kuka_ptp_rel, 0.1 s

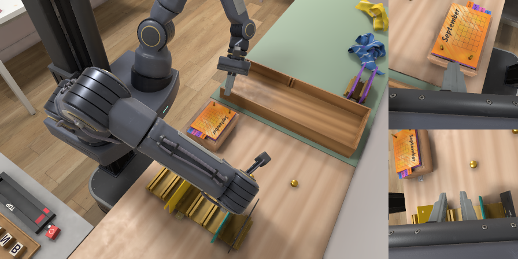R joints -2 47 -4 74 16 73 98, 530 -107 152, -21 54 -82, 94 -13 -33, 22. L joints 16 20 -14 125 38 45 43, 354 214 109, 14 -63 -77, -98 -22 0, 0. Torso joints 495. Base. Camera 626 -473 849, -31 51 -80, 85 52 0

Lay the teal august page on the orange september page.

R: PTP_REL {A1 2.75, A2 -0.87, A3 0.65, A4 0.15, A5 0.21, A6 -1.81, A7 -5.48}
L: PTP_REL {A1 0.01, A2 -0.01, A3 -0.03, A4 -0.05, A5 -0.05, A6 0.08, A7 0.03}
L: GRIP(0.4)
